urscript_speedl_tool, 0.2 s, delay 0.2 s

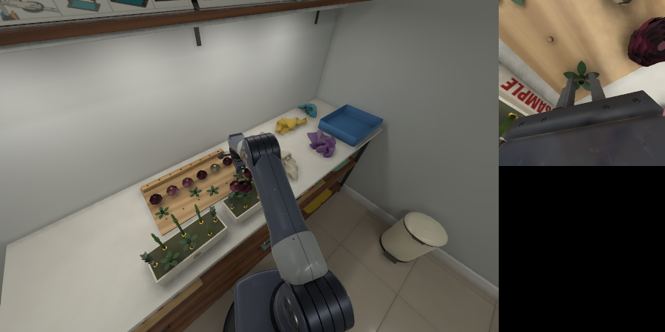R -56 746 653, 0 100 0, -35 0 94, 28. Base. Camera 774, 0 72 69, 100 0 0

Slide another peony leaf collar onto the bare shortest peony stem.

speedl(in_tool([0.000, 0.000, 0.000, 0.00, 0.00, 0.00]), a=5)
rq_move(255)
set_base([0.000, 0.000, 0.00])
